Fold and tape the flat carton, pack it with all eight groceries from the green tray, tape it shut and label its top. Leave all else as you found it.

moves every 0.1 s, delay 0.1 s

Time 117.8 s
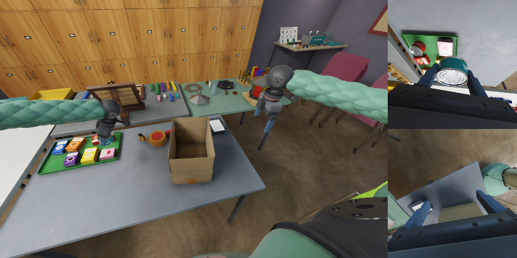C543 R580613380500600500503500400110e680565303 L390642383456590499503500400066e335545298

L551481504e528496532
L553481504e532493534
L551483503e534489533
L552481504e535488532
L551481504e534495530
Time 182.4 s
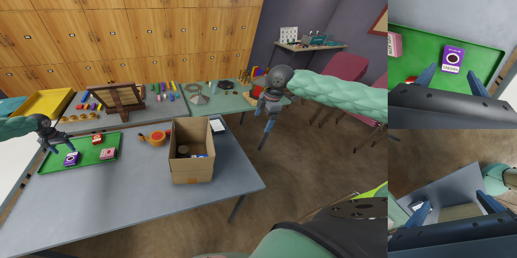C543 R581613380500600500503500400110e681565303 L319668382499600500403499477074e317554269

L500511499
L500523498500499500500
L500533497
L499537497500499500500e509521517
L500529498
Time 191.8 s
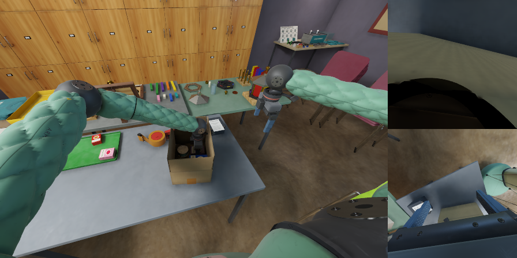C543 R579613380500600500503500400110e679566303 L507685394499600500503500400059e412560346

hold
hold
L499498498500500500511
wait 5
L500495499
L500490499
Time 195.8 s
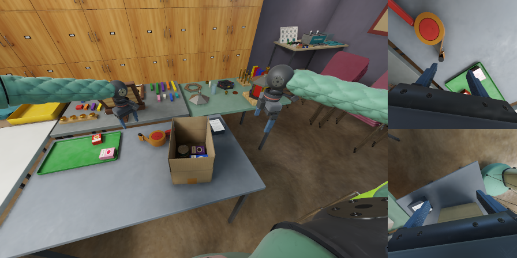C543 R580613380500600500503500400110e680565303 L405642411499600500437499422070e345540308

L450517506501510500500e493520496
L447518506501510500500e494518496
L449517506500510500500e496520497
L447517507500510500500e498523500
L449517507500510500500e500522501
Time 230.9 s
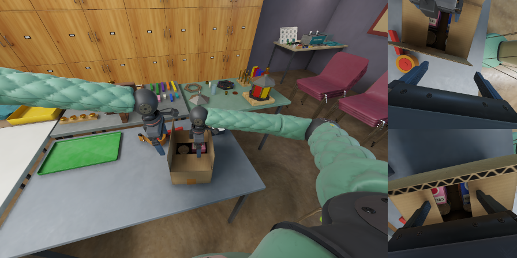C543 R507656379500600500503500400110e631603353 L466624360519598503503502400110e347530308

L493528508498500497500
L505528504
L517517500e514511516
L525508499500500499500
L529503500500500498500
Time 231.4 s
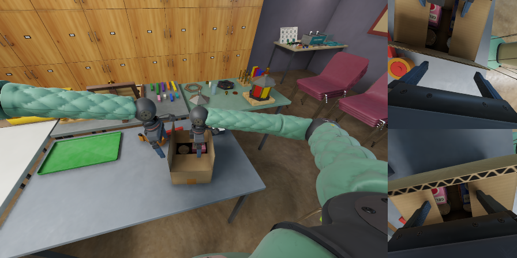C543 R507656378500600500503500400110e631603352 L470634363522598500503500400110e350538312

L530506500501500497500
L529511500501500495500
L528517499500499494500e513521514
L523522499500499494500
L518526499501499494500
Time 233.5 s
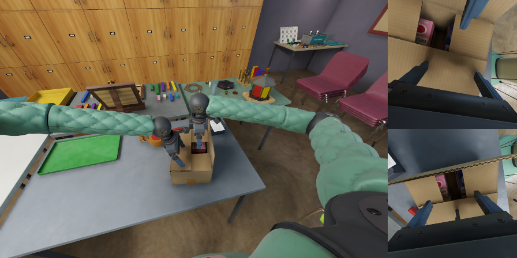C543 R507634379500600500504500400100e629594357 L488653363538593501503500400110e357557320

R502475503500490500500
R503487505500485500500
R503494506500482500500
R504497506500481500500
R504497506500481500500e501494501
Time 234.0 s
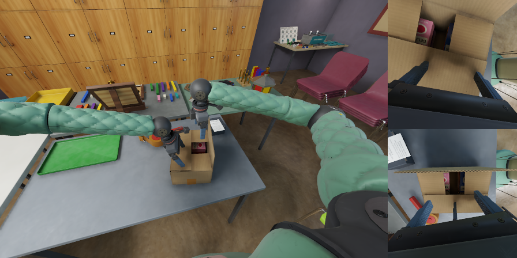C543 R509626382500600500528500404100e630590357 L488653363538593501503500400110e357557320

R505497506500482500500
R505497507500482500500
R504498506500481500500
R503498506500481500500
R504498506500482500500
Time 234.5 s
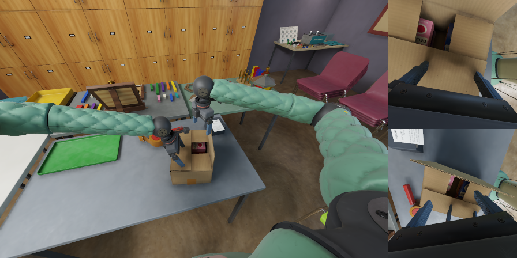C543 R511625386500600500560500420100e632587357 L488653363538593501503500400110e357557320

R504497506501482500500
R504497506501482500500
R504497506500481500500
R504497506500481500500
R504497506500481500500
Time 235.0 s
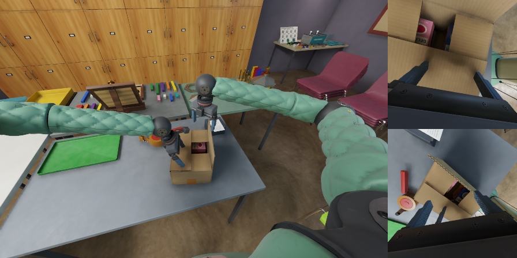C543 R514624390500600500584500446100e634585356 L488653363538593501503500400110e357557320

R504497506500482500500
R505497507500481500500
R504497506500481500500
R504498506501482500500
R504499506501483500500e500496501
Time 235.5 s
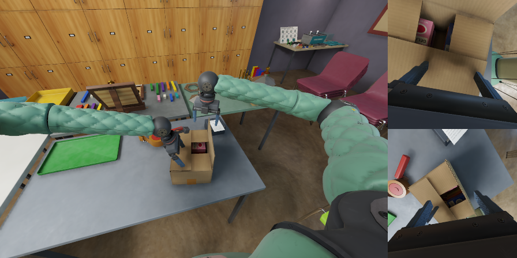C543 R516624394500600499598500479100e636583355 L488653363538593501503500400110e357557320

R504503505500484499500
R502513504500487499500
R499522502500491500500
R493524500
R487520499500498500500
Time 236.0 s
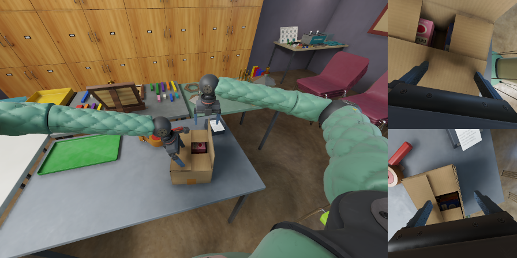C543 R518631396500600499600500502100e635585355 L488653363538593501503500400110e357557320

R479511498
R474505497
R473505498
R474509498
R475514497
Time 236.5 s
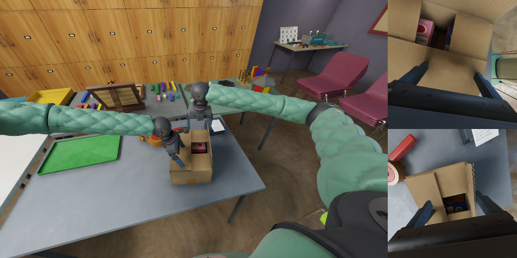C543 R506637396501600500600499503101e625590361 L488653363538593501503500400110e357557320

R478519497
R483524498
R487527498
R493528498
R497525498
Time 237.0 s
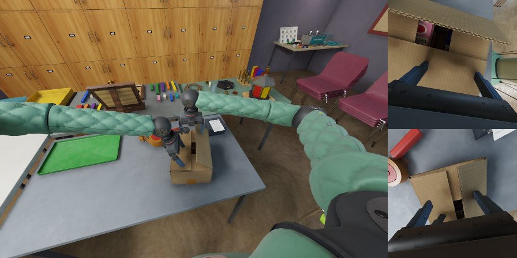C543 R498648396502600500600498503100e618596363 L488653363538593501503500400110e357557320

R500519498
R501512498
R502506498
hold
R501502498500501501500
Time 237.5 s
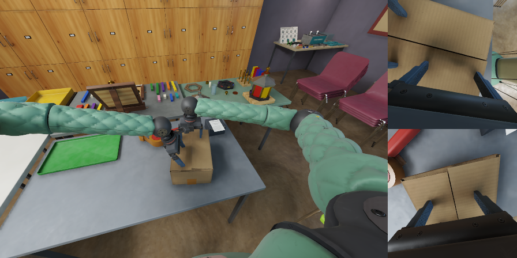C543 R498654396501600500600499503099e618599362 L488653363538592501503500400110e357557320

Re499499501
hold
hold
hold
R500503498
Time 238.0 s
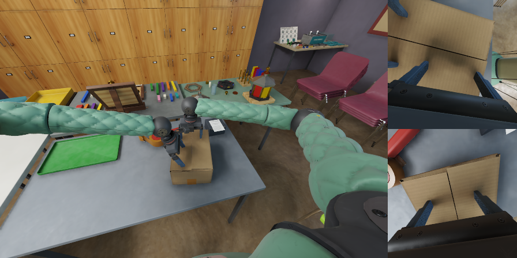C543 R498654396501600500600499503099e619598362 L488653363538593501503500400110e357557320

R500504498
R500505498
hold
hold
R501504498 L496492498500500500460
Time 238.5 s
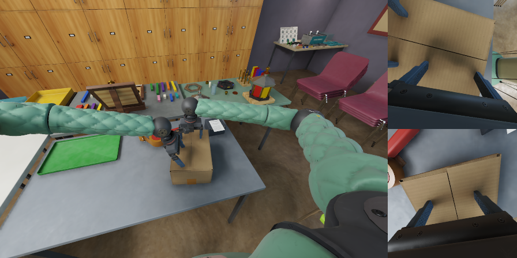C543 R497655396500600500600500503099e619598362 L488654363538593501503500400110e357557320

R501505498 L492484498500500500460
L484476497500500500460
L476473495500499501468e483484485
R500505498 L464479493499498502500e476486478
L455490491499498503500e472492473
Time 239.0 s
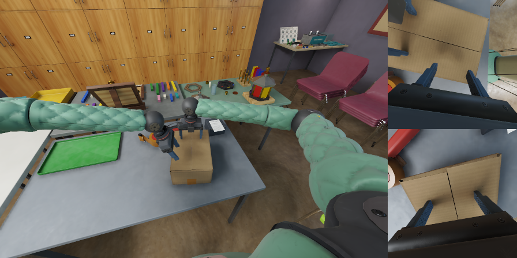C543 R497655396500600500600500503099e619598362 L477643362536593501504500400065e348550312

L449500490499498503500e471497470
R500506498 L445503491499497503500e472499468
L446506493498496503500e473501468
L445505497498496504500e475500469
L445505501499497504500e480502472
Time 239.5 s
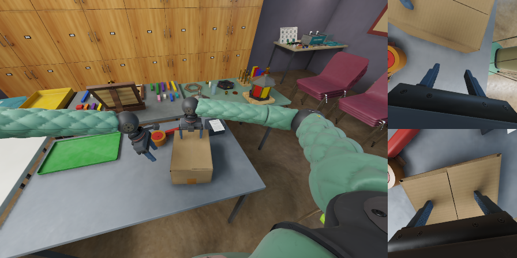C543 R498655396500600500600500503099e619598362 L449646359531595501510498401060e333548294

R501505498 L444507504499497504500e482503473
R501506498 L445506510499497504500e486503478
L448504516499496504500e490501484
R501505498 L451505522499496504500e495501493
L457506527499497504500e500504501
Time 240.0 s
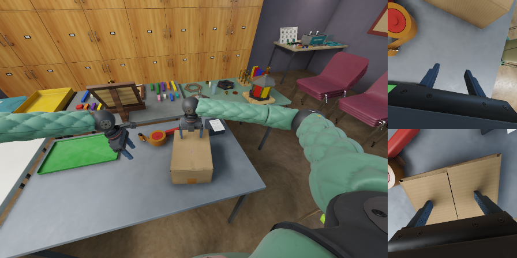C543 R498655397500600500600500503099e620598362 L420649366524597501517496401060e325548282

R501506498 L462505537499497504500e506503511
L470507542499496504500e514507523
L483503548500496504500e520506532
L493505551500496504500e526507539
L506505550499497504500e533508546
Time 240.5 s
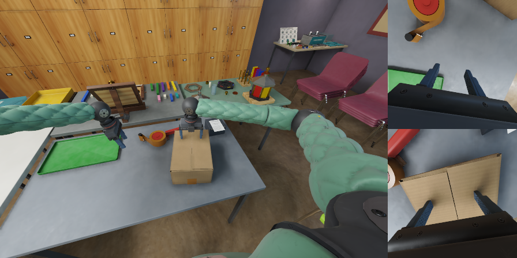C543 R498655396500600500600500503099e620598362 L407652390518598500524496403060e332549292

L516505548499497504500e537508547
L525504546500496505500
L532505542501496505500
L538504539501496504500e546510545
R500505498 L540505535500496503500e547511542
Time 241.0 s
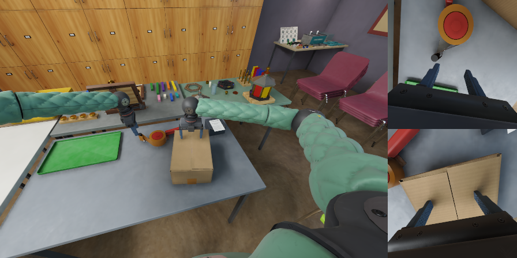C543 R498655396500600500600500503099e619598362 L420656414511599500530497405060e351552314

L544504531500497504500e550510541
R500506498 L546505528500497504500e552511538
Re495505501 L547504525501496504500e551512533
L548504522501496503500e552514532
R500505498 L546504518500497503500e550515527
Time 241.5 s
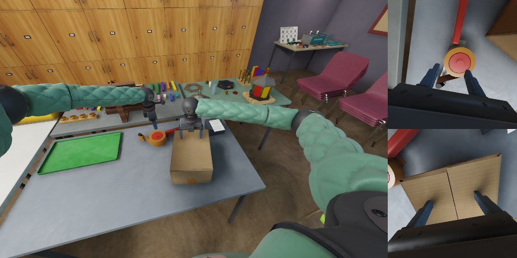C543 R497655396500600500600500503099e619598362 L445659429504600500537498407060e376554332

L543504515500497503500e548513523
R500506498 L533502510
L520501506501499502500
L507500502501499501500
hold
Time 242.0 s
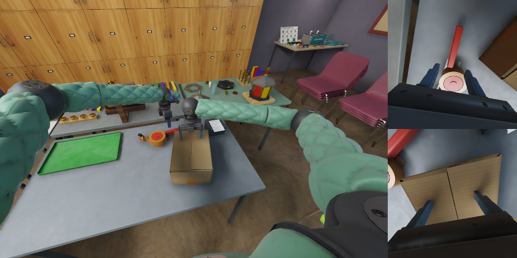C543 R497655396500600500600500503099e618598361 L459661434500600500540500408060e390557339

L499498499
hold
hold
hold
L499509499
L499522499
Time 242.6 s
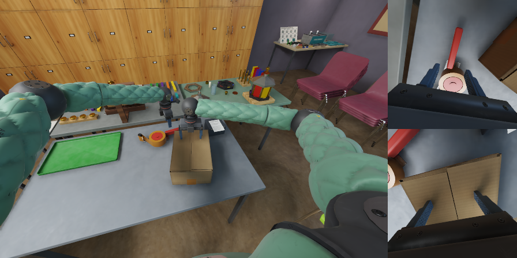C543 R497655396500600500600500503099e618598362 L460661435500600500540500408060e390558339

L499537499500501500500e517530505
L498543500e519534505
L499541499500501500500e518535503
L499534498e516532502
L499522499
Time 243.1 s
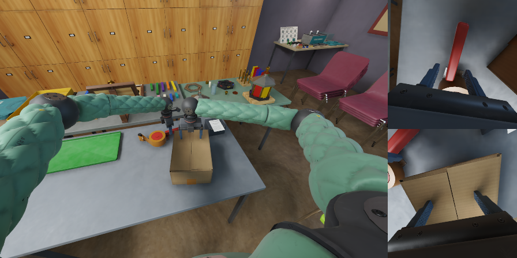C543 R497655396500600500600500503099e618598361 L459681435500600500539499408060e395571340

L499514498
L499505499
hold
hold
hold
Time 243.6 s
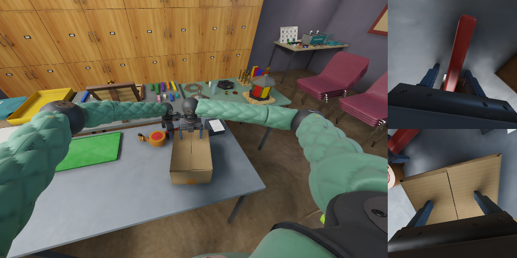C543 R497655396500600500600500503099e618598362 L459687435500600500539500408060e396574340

L500498499500500500460
L500498499500500500460
L499498499500500500460
L499499499500500500460
L499499499500500500465
L500499498
hold
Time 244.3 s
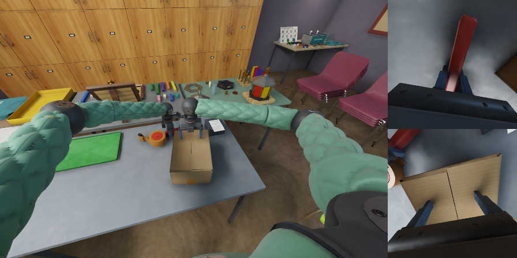C543 R497655396500600500600500503099e618598362 L459687435500600500539500408022e397574340

hold
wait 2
L500494499
L499488498
L493479496500500498500
R500505498 L486473493500501496500e484490495
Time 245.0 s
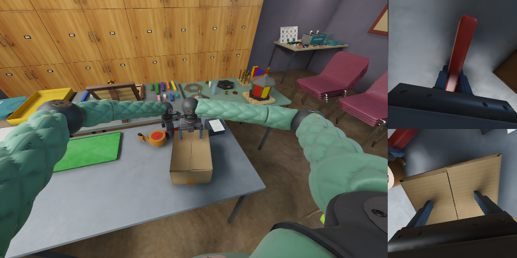C543 R497655396500600500600500503099e618598361 L459683434502600500539500408022e393572338

R500505498 L476470486500501493500
L470471478500502490500
L467474471500502488500
L467474466500502487500e446501467
L472475461500502487500e450501466
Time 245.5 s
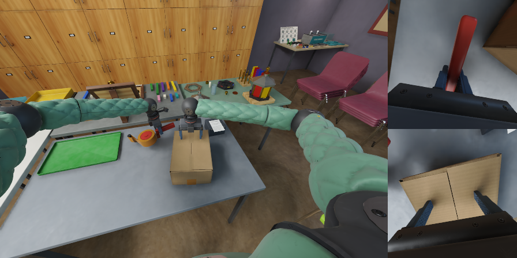C543 R498655396500600500600500503099e619598361 L444670422522598502535494407022e365566324

L477475458500502487500e452504462
L483474454500502486500e454506459
L488475452500502486500e459509459
R501506498 L494476451500502486500e464510460
L497476449500502486500e466511458
